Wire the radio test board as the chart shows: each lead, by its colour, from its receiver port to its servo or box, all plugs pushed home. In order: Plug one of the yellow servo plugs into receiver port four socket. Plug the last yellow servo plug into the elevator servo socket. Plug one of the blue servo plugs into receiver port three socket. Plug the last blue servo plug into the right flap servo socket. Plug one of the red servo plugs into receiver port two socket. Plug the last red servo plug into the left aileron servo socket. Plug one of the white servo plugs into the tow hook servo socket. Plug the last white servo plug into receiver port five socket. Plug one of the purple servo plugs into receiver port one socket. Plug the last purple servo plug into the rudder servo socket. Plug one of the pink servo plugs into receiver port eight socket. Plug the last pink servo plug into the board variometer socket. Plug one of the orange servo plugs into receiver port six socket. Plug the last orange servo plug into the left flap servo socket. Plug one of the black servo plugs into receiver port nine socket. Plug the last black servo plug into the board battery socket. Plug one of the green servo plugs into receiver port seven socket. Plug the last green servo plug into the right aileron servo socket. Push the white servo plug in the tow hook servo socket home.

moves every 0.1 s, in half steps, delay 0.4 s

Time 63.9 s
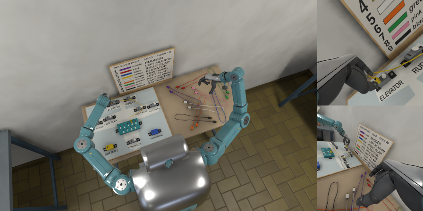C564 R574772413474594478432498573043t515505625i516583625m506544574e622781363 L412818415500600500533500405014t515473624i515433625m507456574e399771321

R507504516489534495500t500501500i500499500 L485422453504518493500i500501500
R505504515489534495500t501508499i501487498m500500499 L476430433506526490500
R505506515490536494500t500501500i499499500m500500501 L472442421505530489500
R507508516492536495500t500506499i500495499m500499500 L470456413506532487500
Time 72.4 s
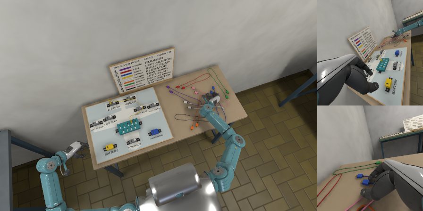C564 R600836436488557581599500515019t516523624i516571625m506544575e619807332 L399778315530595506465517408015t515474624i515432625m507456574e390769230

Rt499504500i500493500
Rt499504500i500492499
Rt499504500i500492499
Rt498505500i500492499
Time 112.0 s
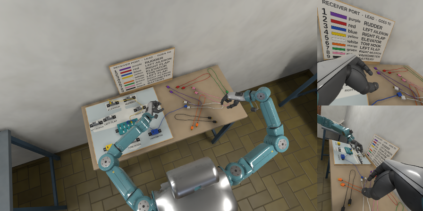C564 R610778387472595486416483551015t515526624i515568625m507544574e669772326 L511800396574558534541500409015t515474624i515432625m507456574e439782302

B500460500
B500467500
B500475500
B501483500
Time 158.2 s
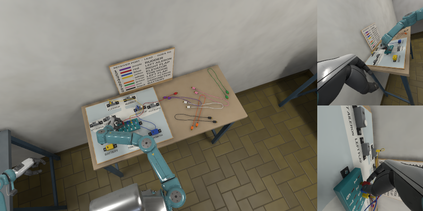C564 R437823372564573522464503593004t517534625i516561625m507545564e486777323 L342778294530595506464517408015t515474624i515432625m506457574e333768208

R501504498516504505500t500508497i501492498e508516503
R502504501504504500500t500510497i501491498
R501504503494502499500t501511496i502490497m500500499
R502504501488498497500t501512496i502488496
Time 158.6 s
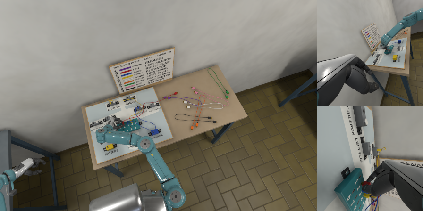C564 R437824372564574522467500595004t517534625i516560625m507545564e485777322 L342778294530595506464517408015t515474624i515432625m506457574e333768208

Rt502513496i502487496
R500504500i502486495m500500499
R500504500498500499500
hold
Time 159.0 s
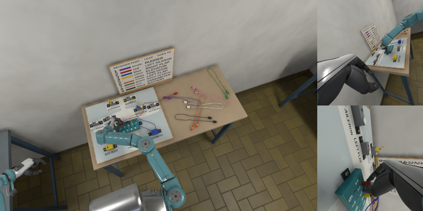C564 R437824372565574520468502595003t516535624i516560625m507545564e484779322 L342778294530595506464517408015t515474624i515432625m506457574e333768208

hold
R503504499497506501500t502516495i503485495
R503508499499512502500t502518494i503482494
R501510498508514503500
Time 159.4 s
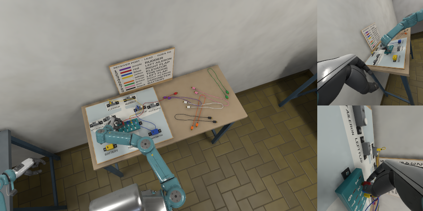C564 R437824372565574519468503595003t516534624i516560625m507545563e484779322 L342778294530595506464517408015t515474624i515432625m506457574e333768208

R501510498516514505500i503481493
R501510498516504505500
R502510497511492502500
R504510498497484498500
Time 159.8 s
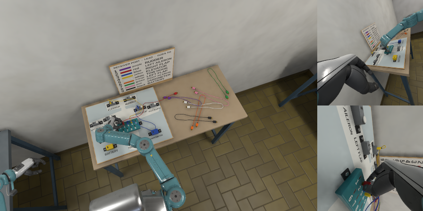C564 R437825372565574517474501597002t515535624i515560626m507545563e482779320 L342778294530595506464517408015t515474624i515432625m506457574e333768208

R506510499484484495500
R504510500484494495500
R504512500492504497500
R504512500505516503500
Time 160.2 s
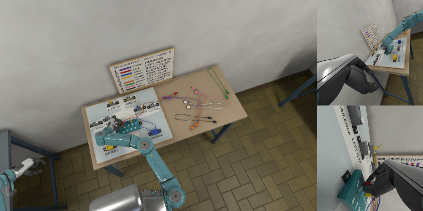C564 R437825372563574524471494595002t514535624i516560626m507545563e484780322 L342778294530595506464517408015t515474624i515432625m506457574e333768208

R503510499513520506500
R503510499506512501500t505517494
R503510499497498498500
R503506499492488497500
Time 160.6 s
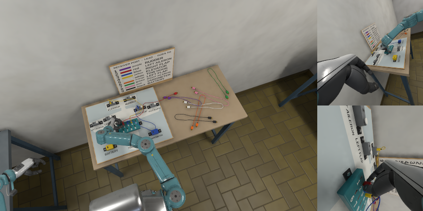C564 R437825372564574520472498596002t515535624i515560626m507545563e483780321 L342778294530595506464517408015t515474624i515432625m506457574e333768208

R504504500492482497500
R504502500494484499500
R503502499494488499500
R502502501
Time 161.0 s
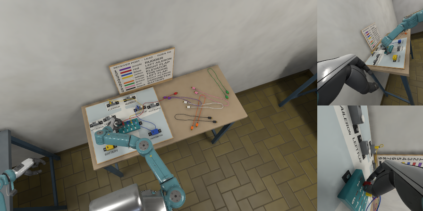C564 R437825372564574520473497596002t515535624i516560626m507545563e483780321 L342778294530595506464517408015t515474624i515432625m506457574e333768208

hold
hold
R503502502495500511500t501509497i501490497
R506500501491502525500t499500500i499500500
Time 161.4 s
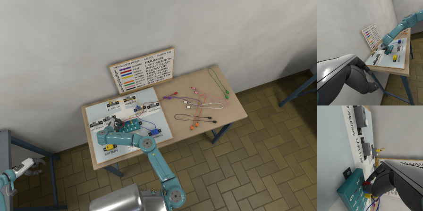C564 R437825372563574523465501594003t517535624i516560626m507545563e487780323 L342778294530595506464517408015t515474624i515432625m506457574e333768208

R508498503487502532500t500499500i500501500
R506498501487502532500t500498500i500502500
R506498501488502530500t501498500i500502500
R505498503490500531500t501497500i500502500
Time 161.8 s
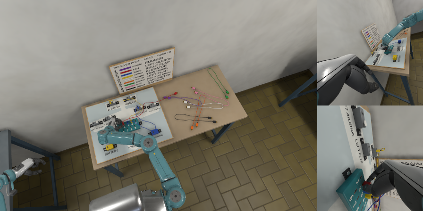C564 R437825372556580521465500594004t517534624i515561626m507545563e490780325 L342778294530595506464517408015t515474624i515432625m506457574e333768208

R507492504490500531500t500495500i500504500m500499504
R508486503487502532500t499496500e551502513
R508484503487502532500i500502500m499499508
R510484504488502530500t499498500
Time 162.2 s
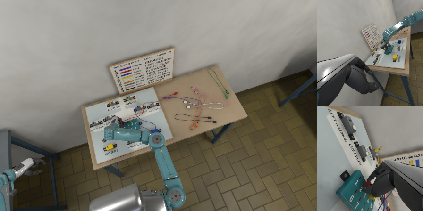C564 R438825372536592513466500594007t517532624i515564626m507545563e501781328 L342778294530595506464517408015t515474624i515432625m506457574e333768208

R510486504488502530500t499499500
R507486504489500529500m500500502
R505490503494500517500m500500502
Rm500500502
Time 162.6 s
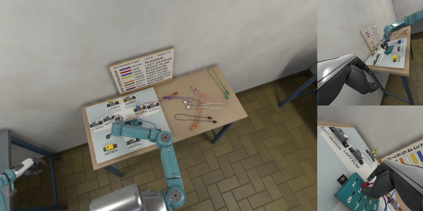C564 R439822372514599505467500594012t516528624i515567626m506543570e512783331 L342778294530595506464517408015t515474624i515432625m506457574e333768208

Rm500500502
R498502499500500500500m500500502
hold
R500500500
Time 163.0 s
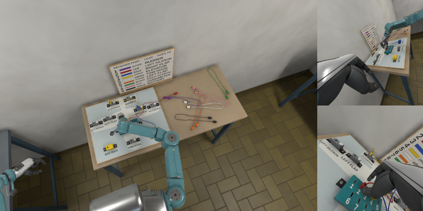C564 R439820373500600500467500594013t516527624i515567626m506543573e517785331 L342778294530595506464517408015t515474624i515432625m506457574e333768208

hold
hold
hold
R502500501
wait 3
R498500499t499505500i500493500
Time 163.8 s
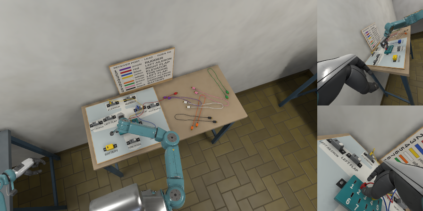C564 R439820373500600500467500594013t516527624i515567626m506543574e517785331 L342778294530595506464517408015t515474624i515432625m506457574e333768208

R499500497
Rt500505500i501493499
Rt500504500i500495499
Rt500504500
R500502500t500503499i500495499
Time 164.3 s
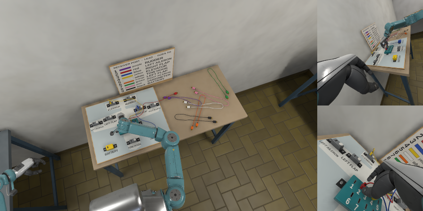C564 R439820373500600500467500594007t515530624i515562626m506543574e517785331 L342778294530595506464517408015t515474624i515432625m506457574e333768208

R500504500t501513495i502485495m500500498
R500506500t500502499i500498499m500501500
R500506500t501509497i501492497m500500498
R500506500t500503499i500498499m500500497
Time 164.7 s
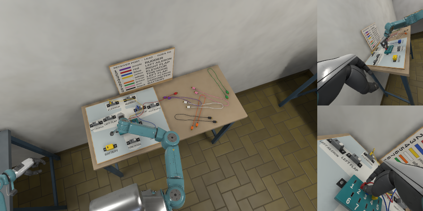C564 R439820373500600500467500594000t515535624i516557625m506543574e518785331 L342778294530595506464517408015t515474624i515432625m506457574e333768208

R500510500497500498500t500503500
R502514501
R503516499500500500500
R504520498503500502500m500500499
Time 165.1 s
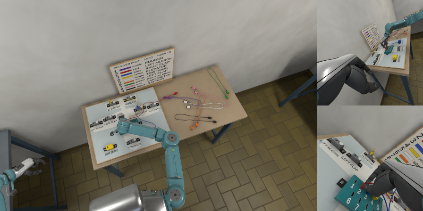C564 R439820373500600500467500594000t515538623i517554624m506544572e518785331 L342778294530595506464517408015t515474624i515432625m506457574e333768208

R502522497500500500500t501504499i501496499
R500522500495500497500t501505498i501495498m500500498
R498520499t501506498i501494498m500500498
R500518496498500499500t501507498i501492498m500500497
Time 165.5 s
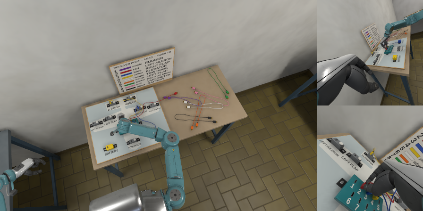C564 R439821373499600501467499594000t515538624i516554624m506543570e518786331 L342778294530595506464517408015t515474624i515432625m506457574e333768208

R500516496t501508497i501492497m500500497
R501510498t501509497i501490497m500500497
R501506498i502490496
R501502498t501508498i501491497m500501498
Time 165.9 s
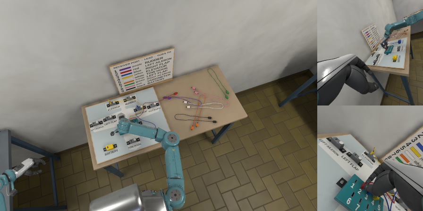C564 R439822373500600500467500594000t515539623i516555624m506544569e518786331 L342778294530595506464517408015t515474624i515432625m506457574e333768208

Rt501507498i501493497m500501498
Rt501505499i501494498m500501498
Rt501503499i501495499
Rt501502499i501497499
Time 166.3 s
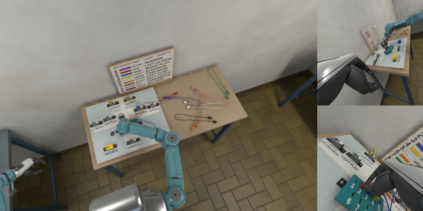C564 R439822373500600500467500594000t515539623i516554625m506544565e518786331 L342778294530595506464517408015t515474624i515432625m506457574e333768208

R500502500t500501500i500497499m500499501
R498500499t500498500i500501499m500500502
R498496499t500492501i499508501m500497505
R500494500t500488501i499512501m500499505
R500488500t500489501i499511501m500499508
R500480500
R500466500m500501505e501476503
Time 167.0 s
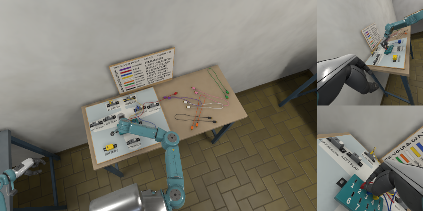C564 R439822373500600500467500594000t515538624i516556625m506545565e517786331 L342778294530595506464517408015t515474624i515432625m506457574e333768208

R507446500
R518430497500498500500
R538420493500492504500
R559420492499484509500
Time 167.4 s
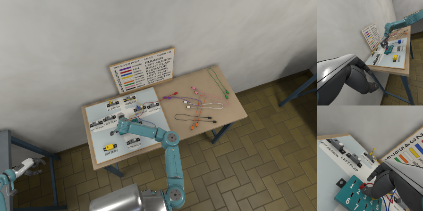C564 R439818373500600500467500594013t515527625i515567626m506543573e517783331 L342778294530595506464517408015t515474624i515432625m506457574e333768208

R580432489498476511500
R594446485498474511500
R601458485498472511500e614498477
R604468485497472512500
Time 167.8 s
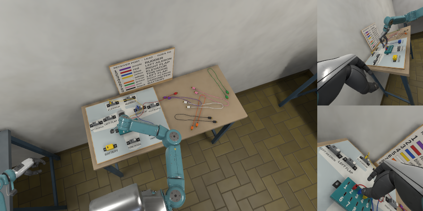C564 R445803372498600500463499593015t515526625i515568626m506544574e525777332 L341778294530595506464517408015t515474624i515432625m506457574e333768208

R607474484497472512500
R607480484497472512500
R607482484497474512500
R608482485498474511500
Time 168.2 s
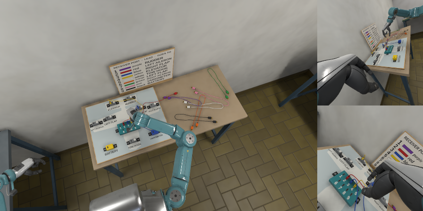C564 R462793369491600499448496585015t515526625i515568626m506544574e543776329 L342778294530595506464517408015t515474624i515432625m506457574e333768208

R608484485498474511500
R606484486498476511500
R606482486496478510500
R607478484497478508500
